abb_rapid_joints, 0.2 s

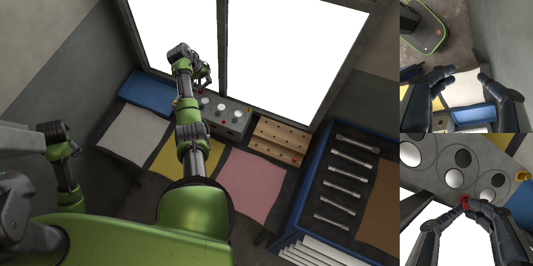R joints -4 48 49 -37 -95 -92, 737 -229 139, 2 6 -100, -6 100 6, 3, tips 0 -12 145, 12 12 147, -12 4 145. L joints 0 4 132 -25 -102 -153, 468 269 214, 0 0 -100, 76 64 0, 40, tips 0 29 146, 12 -28 147, -12 -28 147. Torso joints 648. Base. Camera -28 -263 1247, 44 4 -90, -6 -100 -7
T_ROB_R: MoveAbsJ [-4.3,47.5,49.4,-36.7,-94.7,-92.3], vmax, fine, tool0;
T_ROB_R: g_MoveTo 3.0;
T_ROB_R: Set_thumb [0.0,-12.0,145.5];
T_ROB_R: Set_index [11.5,11.8,147.4];
T_ROB_R: Set_middle [-11.5,4.3,144.8];
T_ROB_L: MoveAbsJ [0.4,4.2,131.7,-24.8,-101.7,-152.8], vmax, fine, tool0;
T_ROB_L: g_MoveTo 40.0;
T_ROB_L: Set_thumb [0.0,29.1,145.6];
T_ROB_L: Set_index [11.5,-28.0,146.6];
T_ROB_L: Set_middle [-11.5,-28.0,146.6];
Set_torso [648.3];
Set_base [0.0,0.0,0.0];

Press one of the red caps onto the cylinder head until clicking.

T_ROB_R: MoveAbsJ [-4.1,47.6,49.1,-36.2,-94.4,-92.2], vmax, fine, tool0;
T_ROB_R: g_MoveTo 0.0;
T_ROB_R: Set_thumb [0.0,-7.2,143.9];
T_ROB_R: Set_index [11.5,2.4,143.7];
T_ROB_R: Set_middle [-11.5,4.5,144.8];
T_ROB_L: g_MoveTo 39.8;
T_ROB_L: Set_thumb [0.0,28.9,145.9];
T_ROB_L: Set_index [11.5,-27.8,146.9];
T_ROB_L: Set_middle [-11.5,-27.8,146.9];
Set_base [-0.1,-0.2,0.0];
